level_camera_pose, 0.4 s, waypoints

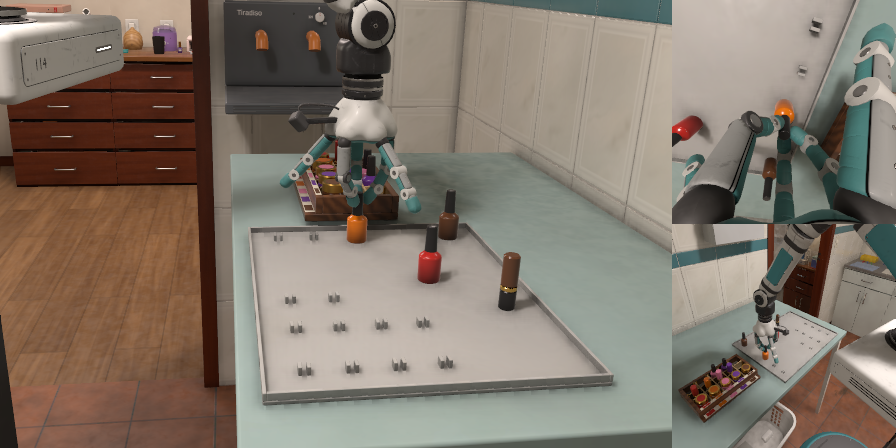R 43 315 1045, 0 100 0, 53 0 85, 11, tips 0 -13 147, 109 -36 132, 8 11 147, -8 11 147, -111 -36 131. Base. Camera 394, 1 33 94, 100 -3 0
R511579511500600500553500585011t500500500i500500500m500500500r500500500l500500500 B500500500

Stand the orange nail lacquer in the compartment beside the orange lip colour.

R511576511500600500553500585000t500510494i490503508m493491494r506492494l509503508
